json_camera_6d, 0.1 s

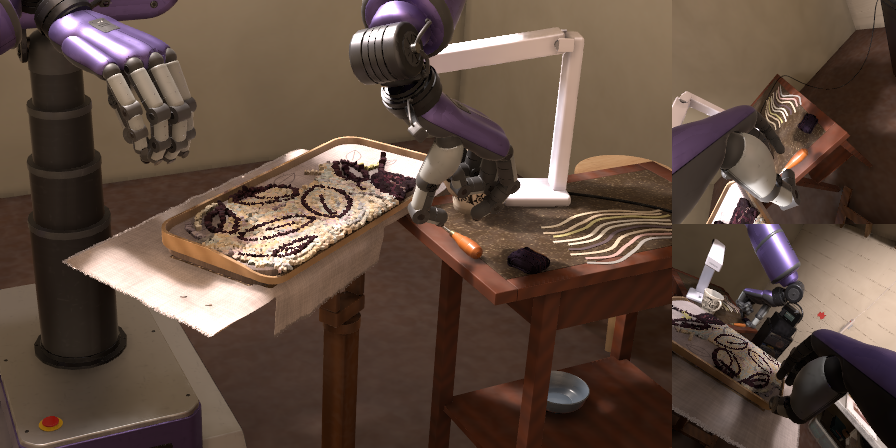R -280 -125 1689, 24 94 25, 79 -3 -61, 40, tips 26 49 218, 37 115 219, 7 115 219, -22 116 213, -48 119 191. L 198 -7 1724, -8 82 57, -93 14 -33, 24, tips 29 -47 196, 29 -117 198, 11 -76 130, -17 -70 116, -37 -68 104. Camera 781, 2 -90 -43
{"right": {"position": [-0.280, -0.125, 1.689], "rotation": [0.567, -0.345, 0.748, 0.789, -0.035, -0.614], "gripper": 0.040, "thumb": [0.026, 0.049, 0.218], "index": [0.037, 0.115, 0.219], "middle": [0.007, 0.115, 0.219], "ring": [-0.022, 0.116, 0.213], "little": [-0.048, 0.119, 0.191]}, "left": {"position": [0.198, -0.007, 1.724], "rotation": [0.350, 0.557, -0.753, -0.933, 0.137, -0.333], "gripper": 0.024, "thumb": [0.029, -0.047, 0.196], "index": [0.029, -0.117, 0.198], "middle": [0.011, -0.076, 0.130], "ring": [-0.017, -0.070, 0.116], "little": [-0.037, -0.068, 0.104]}}

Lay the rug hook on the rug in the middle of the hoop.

{"right": {"position": [-0.312, -0.117, 1.653], "rotation": [0.575, -0.336, 0.746, 0.786, -0.027, -0.618], "gripper": 0.040, "thumb": [0.026, 0.049, 0.218], "index": [0.038, 0.115, 0.219], "middle": [0.007, 0.115, 0.219], "ring": [-0.022, 0.115, 0.213], "little": [-0.048, 0.119, 0.191]}, "left": {"position": [0.199, -0.008, 1.724], "rotation": [0.351, 0.556, -0.754, -0.933, 0.137, -0.333], "gripper": 0.024, "thumb": [0.029, -0.046, 0.196], "index": [0.029, -0.117, 0.197], "middle": [0.011, -0.077, 0.130], "ring": [-0.018, -0.071, 0.115], "little": [-0.037, -0.068, 0.104]}}
